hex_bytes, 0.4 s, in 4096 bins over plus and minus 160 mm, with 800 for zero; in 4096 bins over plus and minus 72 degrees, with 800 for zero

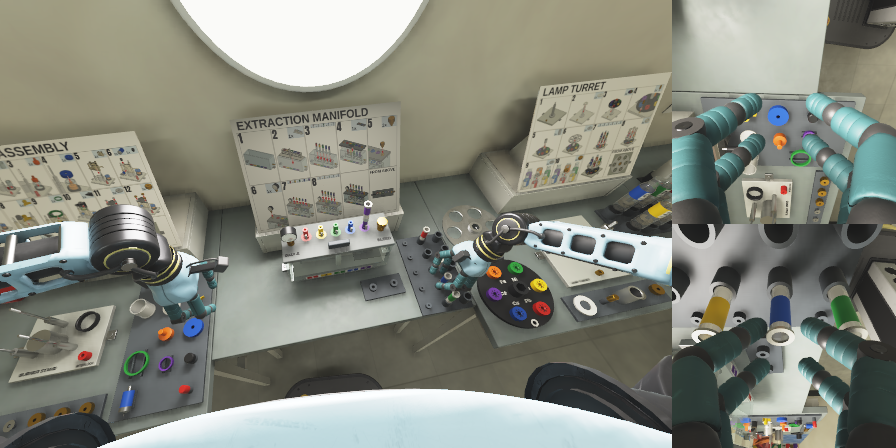R 280 633 269, -39 92 -8, 19 -1 -98, 24, tips 19 -20 131, 19 20 131, -19 20 131, -19 -20 131. L -266 497 169, 0 100 0, 21 0 -98, 32, tips 19 24 131, 19 -24 131, -19 -24 131, -19 23 131. Base. Head -5 55. Camera 717, 0 82 57, 100 0 0

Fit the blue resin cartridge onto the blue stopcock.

7FE7FB8408009D8803C8B800800800800800800800800800800800800800800800800800800B77800800800800800800800800800800800800800800800800800
